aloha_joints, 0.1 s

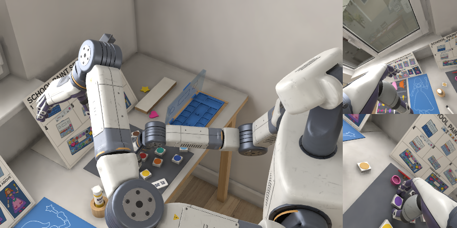R joints 17 24 -18 92 5 -72 38, 591 -291 15, 0 0 -100, 94 -34 0, 42, tips 15 18 124, 23 76 126, 6 76 126, -10 41 62, -21 39 58. L joints 109 9 -73 70 69 -97 57, 625 -10 518, 0 0 -100, -100 0 0, 96, tips 15 12 123, 21 -106 124, 4 -106 125, -13 -107 122, -28 -104 102. Torso joints 659. Base. Camera 204 746 1310, 16 -70 -69, -98 -21 -1
[1.909, 0.163, -1.272, 1.223, 1.199, -1.690, 0.993, 1.00, 0.015, 0.012, 0.123, 0.021, -0.106, 0.124, 0.004, -0.106, 0.125, -0.013, -0.107, 0.122, -0.028, -0.104, 0.102, 0.303, 0.411, -0.307, 1.608, 0.089, -1.256, 0.672, 0.44, 0.015, 0.018, 0.124, 0.023, 0.076, 0.126, 0.006, 0.076, 0.126, -0.010, 0.041, 0.062, -0.021, 0.039, 0.058, 0.659, 0.000, 0.000, 0.000]

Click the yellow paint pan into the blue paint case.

[1.909, 0.163, -1.272, 1.223, 1.199, -1.690, 0.993, 1.00, 0.015, 0.012, 0.123, 0.021, -0.106, 0.124, 0.004, -0.106, 0.125, -0.013, -0.107, 0.122, -0.028, -0.104, 0.102, 0.304, 0.411, -0.307, 1.608, 0.089, -1.256, 0.672, 0.44, 0.015, 0.018, 0.124, 0.023, 0.076, 0.126, 0.006, 0.076, 0.126, -0.010, 0.041, 0.065, -0.021, 0.039, 0.059, 0.659, 0.000, 0.000, 0.000]
